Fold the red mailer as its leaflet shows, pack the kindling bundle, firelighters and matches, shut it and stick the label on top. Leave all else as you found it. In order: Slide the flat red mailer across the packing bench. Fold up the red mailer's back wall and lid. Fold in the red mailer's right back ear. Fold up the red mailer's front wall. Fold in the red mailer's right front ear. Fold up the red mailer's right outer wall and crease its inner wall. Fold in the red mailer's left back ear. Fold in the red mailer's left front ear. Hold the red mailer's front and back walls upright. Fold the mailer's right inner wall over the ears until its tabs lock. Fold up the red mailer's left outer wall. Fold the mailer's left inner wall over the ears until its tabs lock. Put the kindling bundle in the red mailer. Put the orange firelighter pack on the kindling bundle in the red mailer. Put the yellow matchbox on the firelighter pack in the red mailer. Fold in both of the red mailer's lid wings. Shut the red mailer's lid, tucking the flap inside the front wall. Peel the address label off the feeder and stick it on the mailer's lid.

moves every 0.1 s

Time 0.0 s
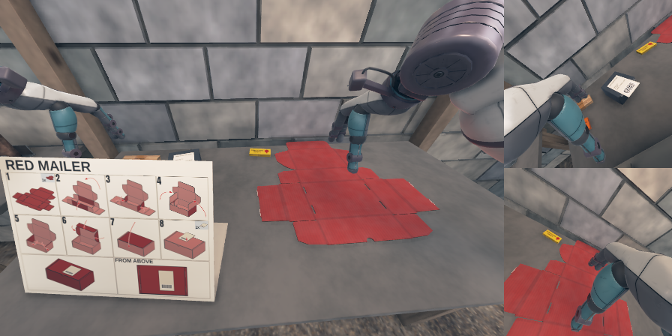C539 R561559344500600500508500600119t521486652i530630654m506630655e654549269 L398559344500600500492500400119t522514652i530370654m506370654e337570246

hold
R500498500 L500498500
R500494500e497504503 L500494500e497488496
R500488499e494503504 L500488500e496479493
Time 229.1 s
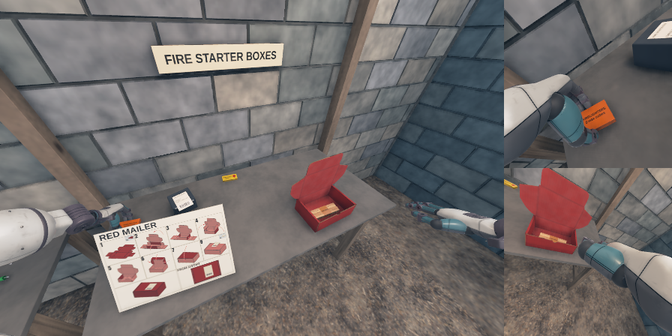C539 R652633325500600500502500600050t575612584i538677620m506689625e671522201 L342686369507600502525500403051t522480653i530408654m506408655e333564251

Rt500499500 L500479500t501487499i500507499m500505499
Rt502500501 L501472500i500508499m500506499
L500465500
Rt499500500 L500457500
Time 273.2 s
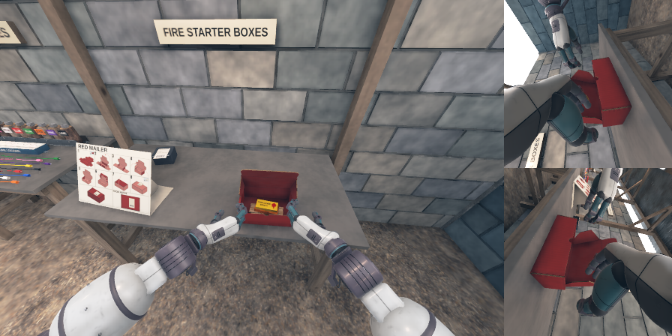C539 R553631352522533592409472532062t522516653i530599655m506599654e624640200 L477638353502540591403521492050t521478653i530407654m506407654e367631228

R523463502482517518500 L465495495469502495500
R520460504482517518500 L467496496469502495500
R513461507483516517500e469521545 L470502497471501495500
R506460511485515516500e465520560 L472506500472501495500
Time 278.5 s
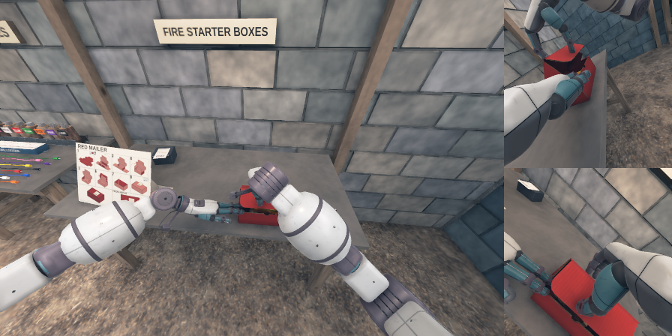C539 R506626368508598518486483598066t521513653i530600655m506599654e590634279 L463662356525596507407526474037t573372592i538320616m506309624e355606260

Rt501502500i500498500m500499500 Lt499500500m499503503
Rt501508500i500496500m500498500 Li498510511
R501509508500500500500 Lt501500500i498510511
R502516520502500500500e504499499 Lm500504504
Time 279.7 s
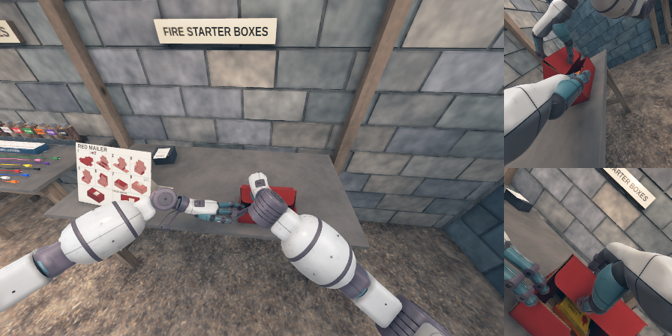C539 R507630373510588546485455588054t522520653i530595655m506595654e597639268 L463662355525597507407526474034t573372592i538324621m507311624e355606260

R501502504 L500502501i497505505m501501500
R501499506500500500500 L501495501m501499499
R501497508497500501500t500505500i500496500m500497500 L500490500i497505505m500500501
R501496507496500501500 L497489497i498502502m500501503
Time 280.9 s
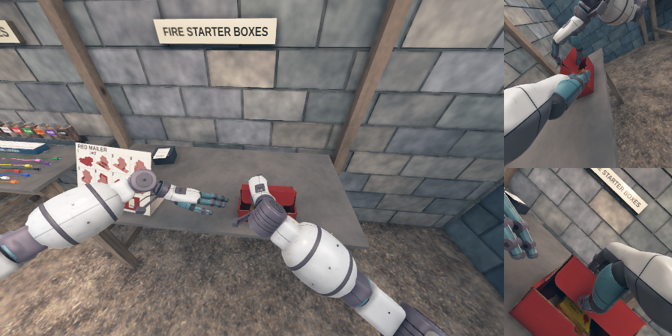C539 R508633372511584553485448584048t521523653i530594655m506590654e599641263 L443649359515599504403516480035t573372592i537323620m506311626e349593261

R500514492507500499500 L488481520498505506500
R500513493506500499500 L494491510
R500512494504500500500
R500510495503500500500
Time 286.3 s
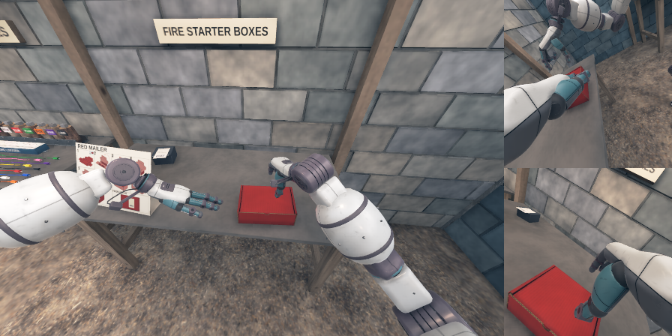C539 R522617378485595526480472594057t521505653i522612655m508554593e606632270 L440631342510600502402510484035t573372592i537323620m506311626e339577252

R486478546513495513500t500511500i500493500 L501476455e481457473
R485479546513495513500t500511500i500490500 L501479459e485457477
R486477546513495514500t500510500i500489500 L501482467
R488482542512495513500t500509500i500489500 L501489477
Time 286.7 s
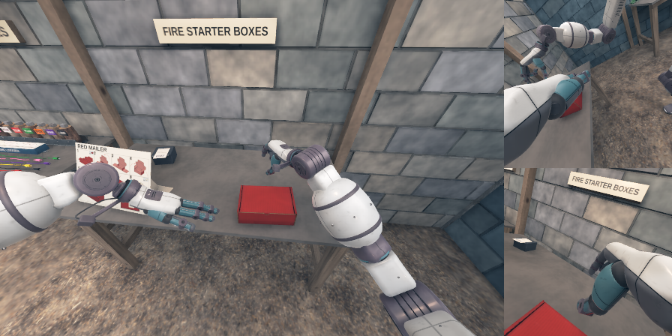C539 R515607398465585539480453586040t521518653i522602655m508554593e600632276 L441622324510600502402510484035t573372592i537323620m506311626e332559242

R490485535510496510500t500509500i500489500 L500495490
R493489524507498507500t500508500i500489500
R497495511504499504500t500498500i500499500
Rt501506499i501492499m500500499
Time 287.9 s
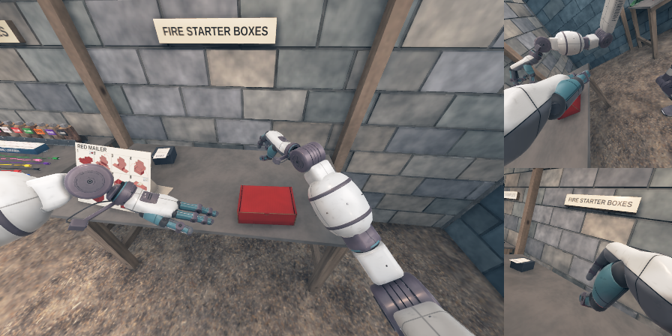C539 R510602408454577545481442579018t522531653i523584654m508555593e596631280 L441621322510599501402510484035t573372592i537323620m506311626e331555240

R472499500502492502500e505489510
R465499500502491503500t500499500e505486514
R460502499502489504500e504485515
R458501499503488505500e506481517
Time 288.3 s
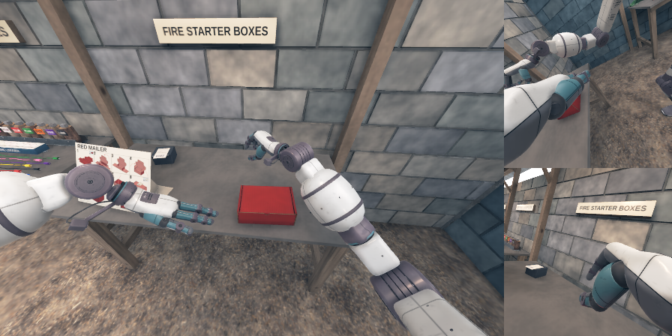C539 R494602408446573541473439574019t522530653i523585655m508555593e597625285 L441621322510599501402510484035t573372592i537323620m506311626e331555240

R458504499503488506500e507477519
R459507499503488506500e507475520
R464508500502490507500e508472521
R471511503501492507500e509470521
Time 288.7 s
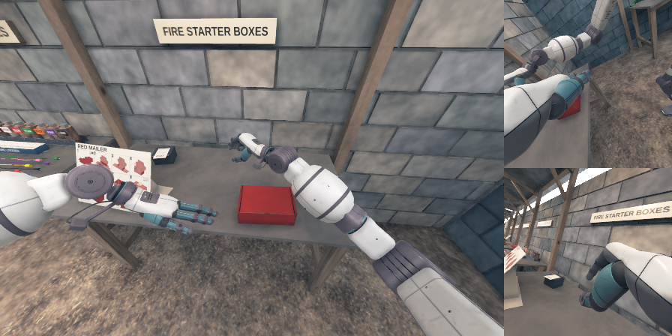C539 R477604407434567534467433567019t522530653i523585655m508555593e600615293 L441621322510599501402510484035t573372592i537323620m506311626e331556240

R480512507501494507500e509468520
R490513512501496507500e509467519
R500515516501499507500e510466518
R510516521501502506500
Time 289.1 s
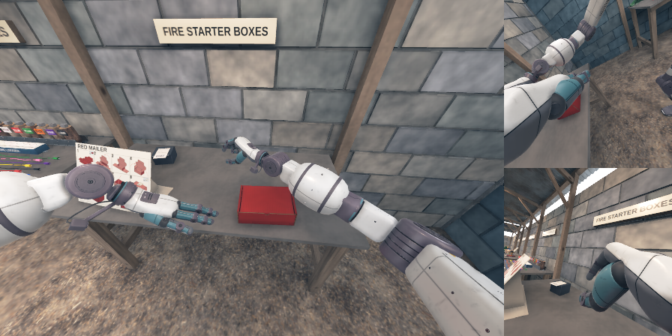C539 R471609411426559531470429564019t522530653i523585655m508555593e603602302 L441621322510599501402510484035t573372592i537323620m506311626e331556240

R519513525502505505500
R527510529502507504500e506474510
R531511528502508503500e505478508
R535506530503509502500e506476508
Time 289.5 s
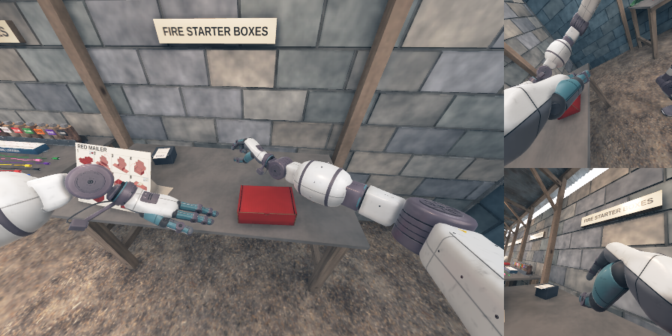C539 R481614423425553539481425564019t522530653i523585655m508555593e606588307 L441621322510599501402510484035t573372592i537323620m506311626e331556240

R537506528503510501500e506479506
R535503525503509501500e505482505
R531500520503508500500e505484503
R525500515502506500500e503489502
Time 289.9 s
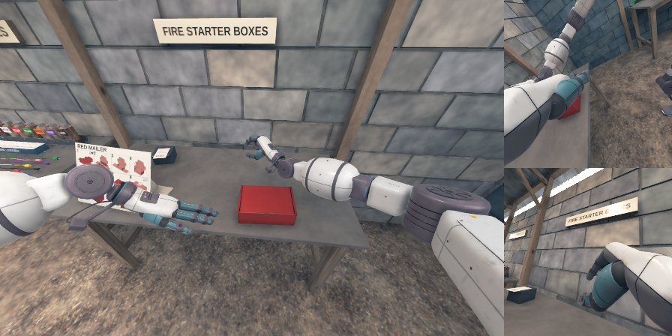C539 R496615435430549551491422562019t522530653i523585655m508555593e609580310 L441621322510599501402510484035t573372592i537323620m506311626e331555240

R517499511502504500500e502493502
R509501506e501496501
Re500499500
R500498500500501500500
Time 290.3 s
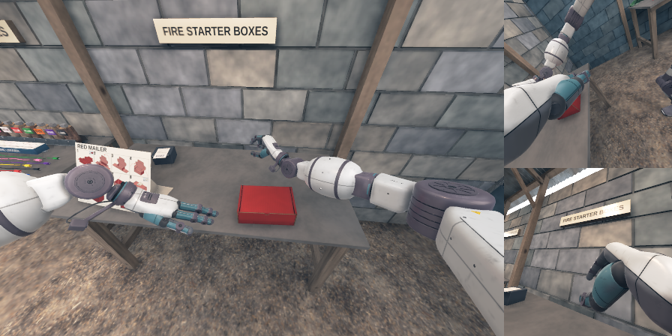C539 R501614438431548554493421561019t522530653i523585655m508555593e609578310 L441621322510599501402510484035t573372592i537323620m506311626e331555240

hold
R500501500
hold
B501503500
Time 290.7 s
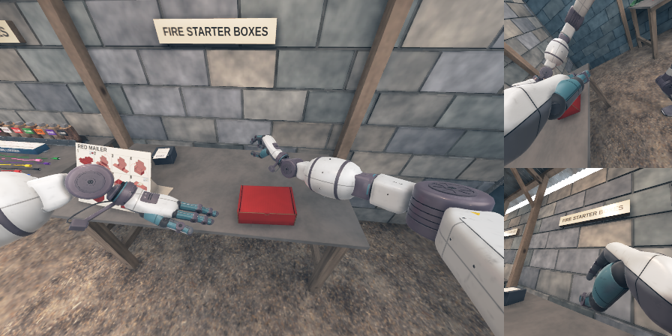C539 R501615438432548555493421561019t522530653i523585655m508555593e609578310 L441621322510599501402510484035t573372592i537323620m506311626e331556240

B502507500
B503511501
B505514501
B506518501
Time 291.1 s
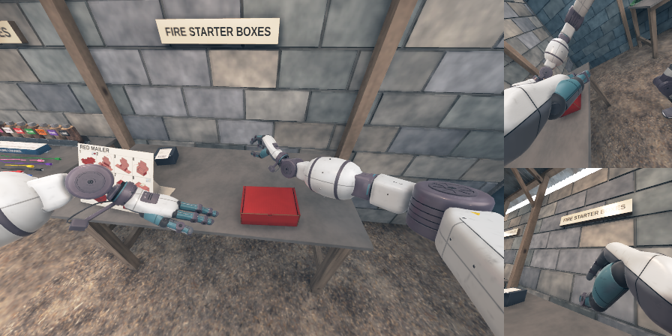C539 R501615438432548555493421561019t522530653i523585655m508555593e608578310 L440621322510599501402510484035t573372592i537323620m506311626e330556241

B507522501
B508525501
B509527501
B510530502
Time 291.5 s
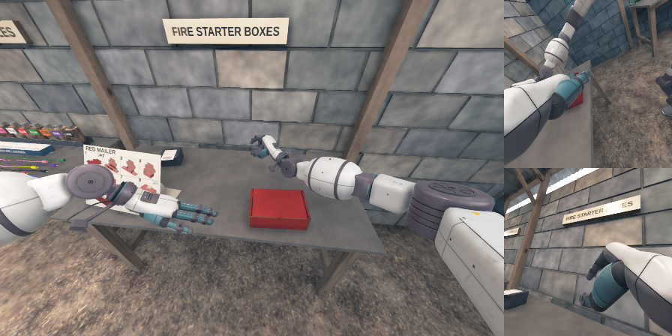C539 R501615438432548555493421561019t522530653i523585655m508555593e609578310 L441621322510599501402510484035t573372592i537323620m506311626e331556241

B511533502
B511535502
B512536502
B512538502
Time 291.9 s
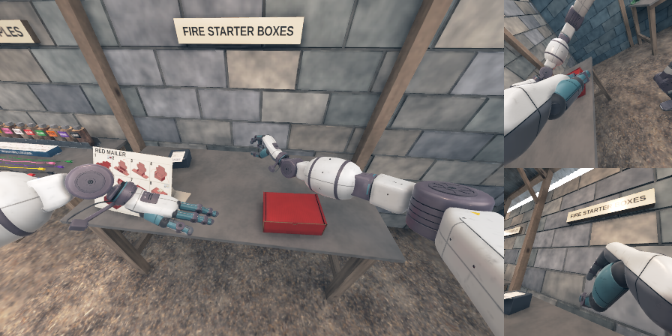C539 R501615438432548555493421561019t522530653i523585655m508555593e609578310 L441621322510599501402510484035t573372592i537323620m506311626e331556240

B512539502
B512539502
B513539502
B513539502
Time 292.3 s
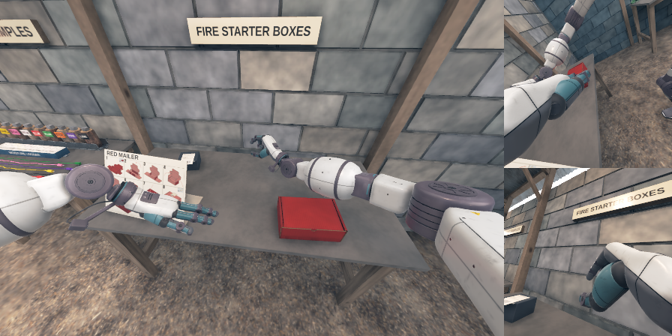C539 R501615438432548555493421561019t522530653i523585655m508555593e609578310 L441621322510599501402510484035t573372592i537323620m506311626e331556241

B513538502
B512537502
B511536502
B511535502
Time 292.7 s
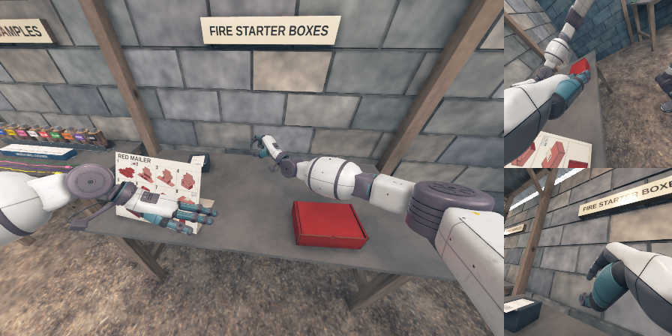C539 R501615438432548555493421561019t522530653i523585655m508555593e609578310 L441621322510599501402510484035t573372592i537323620m506311626e331556240

B511532502
B510529502
B508527502
B507524501
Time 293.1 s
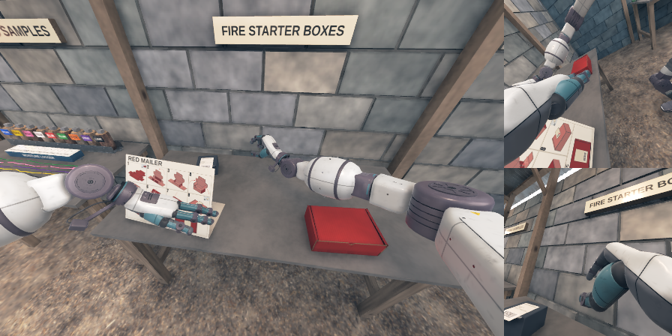C539 R501615438432549555493421561019t522530653i523585655m508555593e609578310 L441621321510599501402510484035t573372592i537323620m506311626e331555240

B507520501
B506517501
B504513501
B503510500
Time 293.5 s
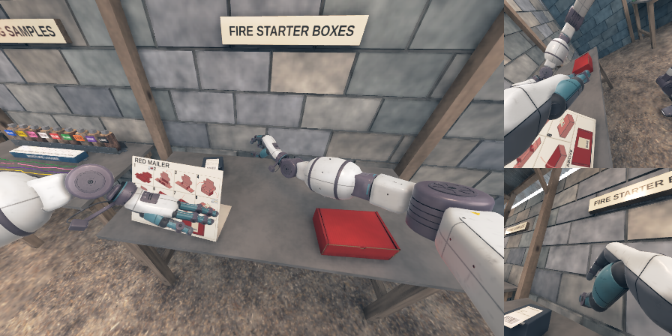C539 R501615438432549555493421561019t522530653i523585655m508555593e609578310 L441621322510599501402510484035t573372592i537323620m506311626e332555240

B502506500
hold
hold
hold
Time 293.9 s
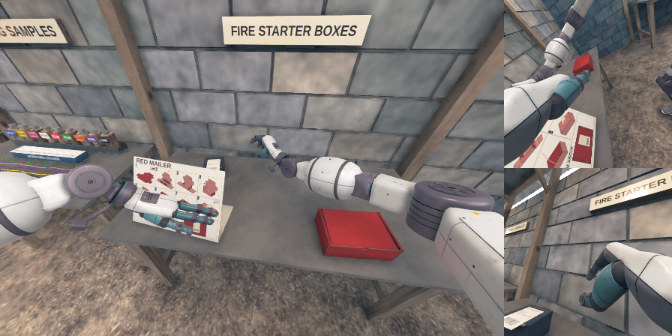C539 R501615438432548555493421561019t522530653i523585655m508555593e609578310 L441621322510599501402510484035t573372592i537323620m506311626e331556240

hold
hold
hold
R486510497500499501500
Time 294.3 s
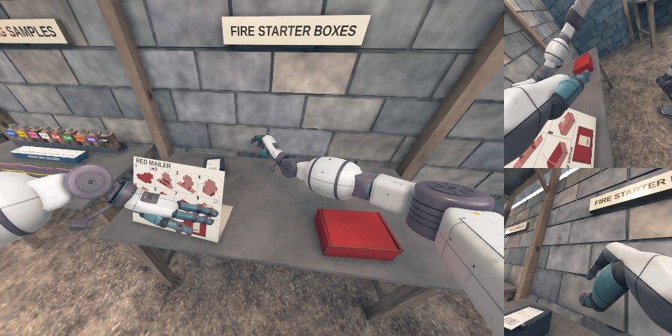C539 R501615438432548555493421561019t522530653i523585655m508555593e609578310 L441621322510599501402510484035t573372592i537323620m506311626e331556240

R473521493500498501500
R464529491500498502500e475518506
R463528492500498502500
R462527492500498502500
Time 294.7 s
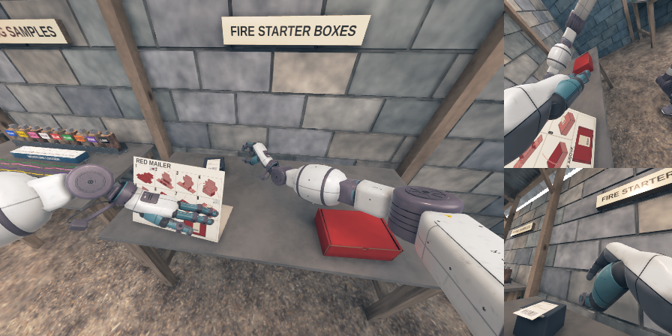C539 R487625435429547553493421561019t522530653i523585655m508555593e600585312 L441621322510599501402510484035t573372592i537323620m506311626e331556240

R465527492
R468522492500499501500e475515504
R470520492e477512503
R472518494e477512502
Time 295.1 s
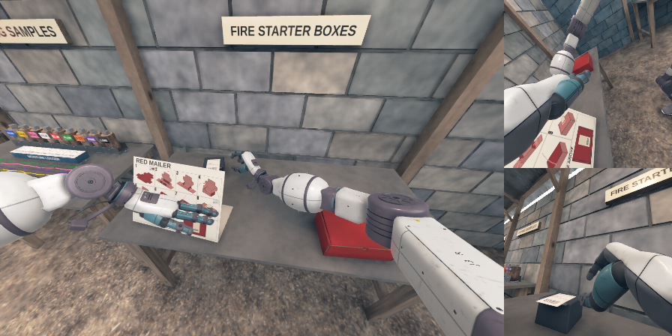C539 R473635431427545551494421561019t522530653i523585655m508555593e589592313 L441621322510599501402510484035t573372592i537323620m506311626e331556240

R472518493
R474516494
R477514495
R486509497
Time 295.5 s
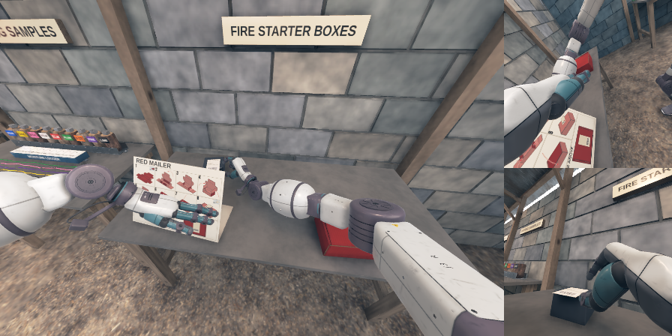C539 R462642428427546551494421561019t522530653i523585655m508555593e579598313 L441621322510599501402510484035t573372592i537323620m506311626e331556240

hold
hold
hold
R500500499
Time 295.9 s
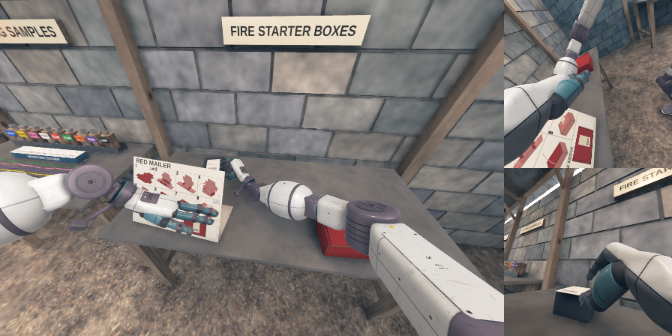C539 R461642428427546551494421561019t522530653i523585655m508555593e578599313 L441621322510599501402510484035t573372592i537323620m506311626e331556240

hold
R498501500
R493506500500503498500
R486512499500505496500e487511497
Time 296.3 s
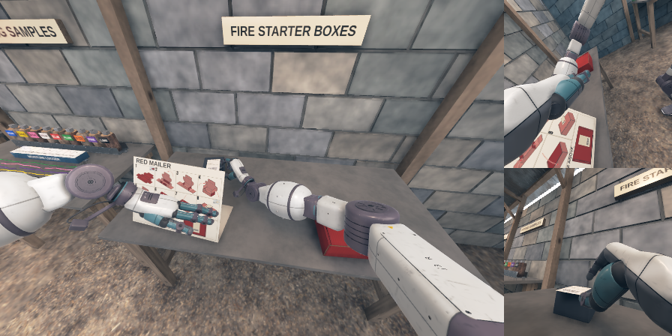C539 R460643428428546552494421561019t522530653i523585655m508555593e577600313 L441621322510599501402510484035t573372592i537323620m506311626e331556240

R482514501500505495500e482511498
R483510505501505496500e479507500
R486507508
R488504510
